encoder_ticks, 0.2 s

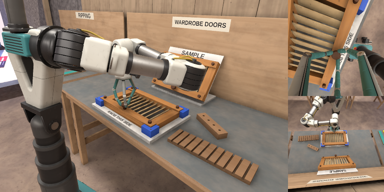R joints 71 51 -72 128 -102 99 98, 358 -139 87, 0 0 -100, -91 42 0, 25, tips 0 -18 198, 18 2 199, -12 16 199. Torso joints 319. Base. Camera -345 -696 549, 77 48 -42, 53 -85 0
2852,2627,1230,3500,892,3174,3168,25,0,-18,198,18,2,199,-12,16,199,319,0,0,2048

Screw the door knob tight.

2849,2625,1234,3499,891,3175,3221,29,1,8,188,-28,4,180,12,-24,180,319,0,0,2048
